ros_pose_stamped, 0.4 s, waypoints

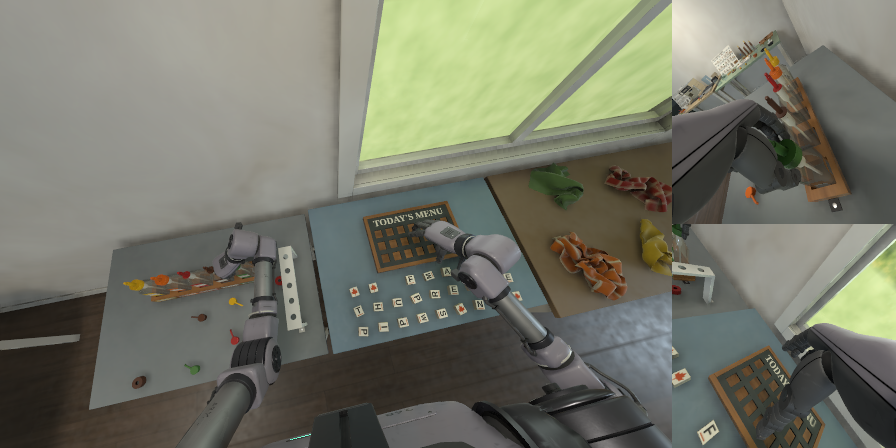R 350 -330 1092, 0 0 -100, 91 42 0, 96, tips 15 -12 123, 26 105 124, 5 106 125, -16 106 122, -40 102 103. L 451 322 952, 1 -1 -100, 20 -98 1, 42, tips 15 -18 124, 23 -76 125, 5 -75 125, -11 -41 66, -27 -38 59. Base. Camera 215 -11 1789, 36 -7 -93, -20 -98 0
right_pose: {position: {x: 0.3503, y: -0.3302, z: 1.0916}, orientation: {x: 0.538, y: 0.843, z: 0.000, w: 0.001}}
right_gripper: {position: 0.0960}
right_thumb: {thumb_x: 0.0150, thumb_y: -0.0121, thumb_z: 0.1231}
right_index: {index_x: 0.0259, index_y: 0.1055, index_z: 0.1244}
right_middle: {middle_x: 0.0050, middle_y: 0.1063, middle_z: 0.1253}
right_ring: {ring_x: -0.0161, ring_y: 0.1062, ring_z: 0.1217}
right_little: {little_x: -0.0397, little_y: 0.1020, little_z: 0.1032}
left_pose: {position: {x: 0.4507, y: 0.3218, z: 0.9522}, orientation: {x: 0.995, y: 0.102, z: 0.005, w: 0.004}}
left_gripper: {position: 0.0422}
left_thumb: {thumb_x: 0.0152, thumb_y: -0.0181, thumb_z: 0.1243}
left_index: {index_x: 0.0231, index_y: -0.0756, index_z: 0.1251}
left_middle: {middle_x: 0.0050, middle_y: -0.0749, middle_z: 0.1250}
left_ring: {ring_x: -0.0113, ring_y: -0.0405, ring_z: 0.0659}
left_little: {little_x: -0.0270, little_y: -0.0376, little_z: 0.0593}
base: {forward: 0.0000, left: 0.0000, turn_left: 0.000}

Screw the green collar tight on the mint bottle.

right_pose: {position: {x: 0.3503, y: -0.3300, z: 1.0916}, orientation: {x: 0.538, y: 0.843, z: 0.000, w: 0.000}}
right_thumb: {thumb_x: 0.0150, thumb_y: -0.0120, thumb_z: 0.1231}
right_index: {index_x: 0.0259, index_y: 0.1054, index_z: 0.1244}
right_ring: {ring_x: -0.0161, ring_y: 0.1062, ring_z: 0.1218}
left_pose: {position: {x: 0.4505, y: 0.3220, z: 0.9543}, orientation: {x: 0.965, y: 0.262, z: -0.001, w: 0.000}}
left_gripper: {position: 0.0425}
left_thumb: {thumb_x: 0.0148, thumb_y: -0.0181, thumb_z: 0.1243}
left_index: {index_x: 0.0227, index_y: -0.0763, index_z: 0.1250}
left_middle: {middle_x: 0.0050, middle_y: -0.0742, middle_z: 0.1250}
left_ring: {ring_x: -0.0115, ring_y: -0.0407, ring_z: 0.0653}
left_little: {little_x: -0.0274, little_y: -0.0381, little_z: 0.0593}
